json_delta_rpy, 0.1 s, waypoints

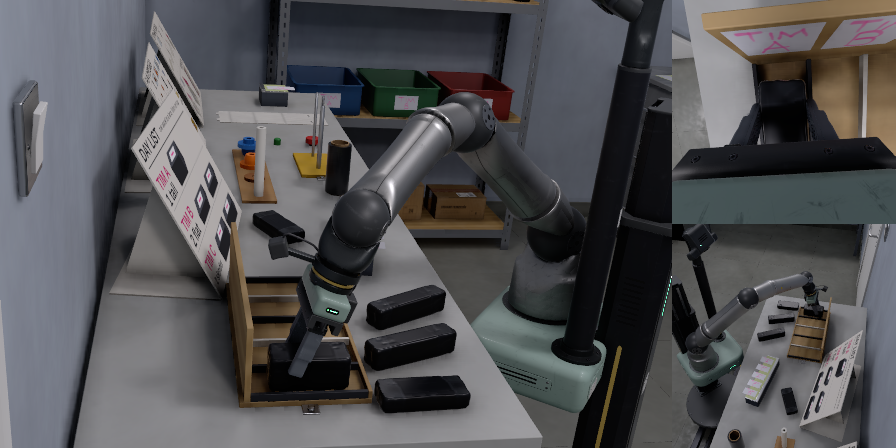R 217 669 857, 26 22 -94, 65 -76 0, 51. Base. Camera -316 1559 1472, 44 -82 -37, -86 -50 8

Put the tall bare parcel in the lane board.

{"arm": {"position": {"x": 0.6, "y": 0.0, "z": -4.3}, "rotation": {"roll": 0.0, "pitch": 0.1, "yaw": -0.4}, "grip": 0.56}}
